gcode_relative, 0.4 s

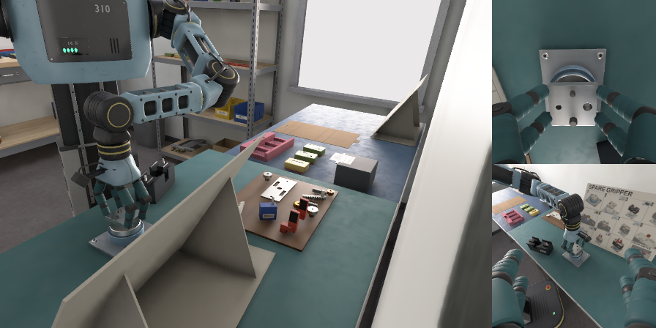R 325 -302 351, 30 83 -48, 93 -37 -6, 112, tips 19 -66 131, 19 66 131, -19 66 131, -19 -66 131. L 415 -39 65, 0 0 -100, -91 -41 0, 51, tips 19 32 130, 19 -35 131, -19 -34 131, -19 33 131. Base. Camera 1032 -160 460, -74 52 -42, 56 83 4

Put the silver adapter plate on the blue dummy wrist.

T1 G91 G1 X-0.5 Y0.0 Z0.1
T2 G91 G1 X-0.4 Y0.1 Z-8.0 A0.0 B0.0 C0.0 S35.7
T2 M100 (index) 0.0 -1.0 -0.1
T2 M100 (middle) 0.0 -0.9 0.0
